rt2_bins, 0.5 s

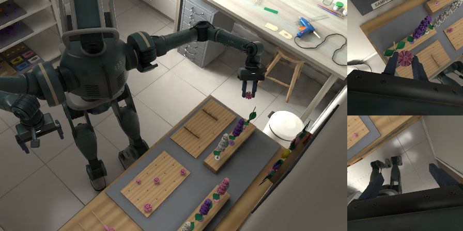R 313 -314 385, 0 0 -100, 0 -100 0, 110. L 429 558 283, 48 -25 -84, -47 -88 0, 33. Base. Camera 980 -279 1369, -46 35 -82, 51 85 8

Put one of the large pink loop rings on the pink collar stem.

0 128 128 128 128 128 128 0 163 137 126 130 129 129 185 128 128 128
